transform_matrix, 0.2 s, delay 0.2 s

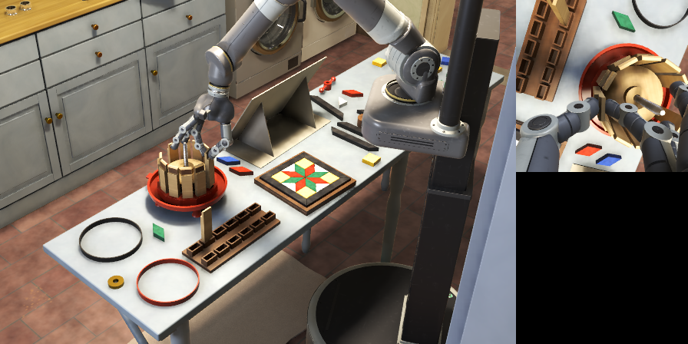R 595 186 979, 12 24 -96, 98 -16 8, 2, tips 0 -14 175, 30 95 176, 0 11 178, -30 94 177. Base. Camera -11 1821 2147, 22 -78 -58, -96 -27 1
matrix: 0.132 0.985 0.115 0.595 0.959 -0.156 0.236 0.186 0.250 0.079 -0.965 0.979; gripper: 0.002; thumb: 0.000 -0.014 0.175; index: 0.030 0.095 0.176; middle: 0.000 0.011 0.178; ring: -0.030 0.094 0.177
base: 0.000 0.000 0.000

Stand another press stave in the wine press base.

matrix: 0.131 0.985 0.115 0.599 0.959 -0.155 0.236 0.183 0.250 0.080 -0.965 0.967; gripper: 0.000; thumb: 0.000 -0.001 0.169; middle: 0.000 -0.011 0.167
